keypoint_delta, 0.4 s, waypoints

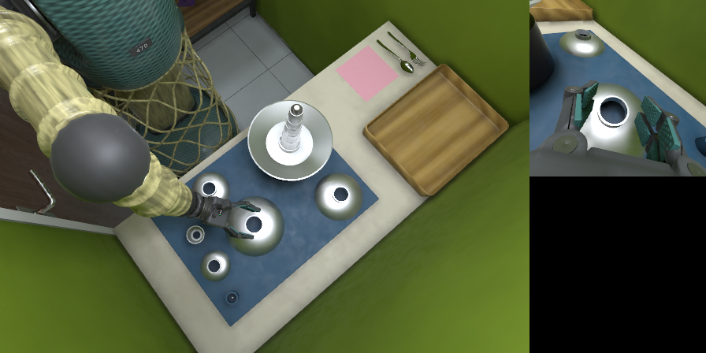R -50 1022 102, 79 58 -19, -24 0 -97, 72. Camera 1116, 0 97 23, 100 0 0

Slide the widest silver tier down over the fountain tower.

R516519497501501500501501500
